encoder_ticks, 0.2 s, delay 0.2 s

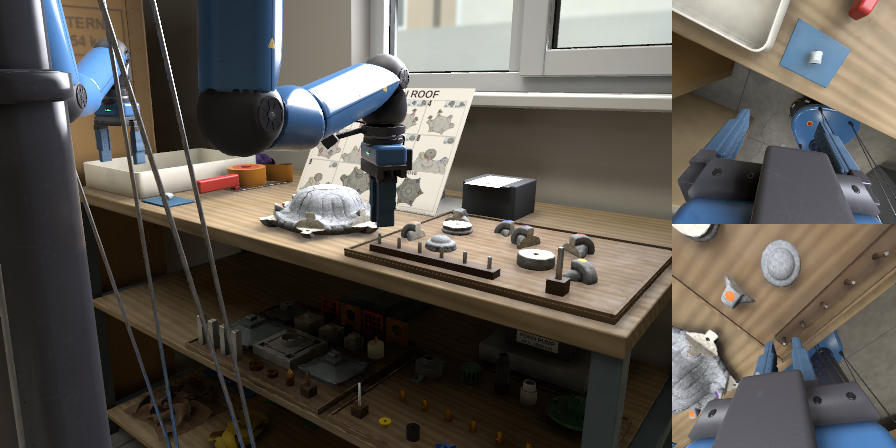R joints 9 -13 115 0 -103 41, 353 -258 68, 0 0 -100, -77 -64 -1, 24. L joints 29 10 101 0 -111 -29, 438 414 121, 0 0 -100, 0 -100 0, 94. Torso joints 734. Base. Camera -498 -594 296, 87 43 -25, 44 -90 -1
2151,1905,3362,2051,879,2517,24,2378,2161,3194,2049,790,1719,94,734,0,0,2048

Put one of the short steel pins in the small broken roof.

2150,1905,3357,2048,884,2516,24,2378,2161,3193,2048,790,1719,94,734,0,0,2048
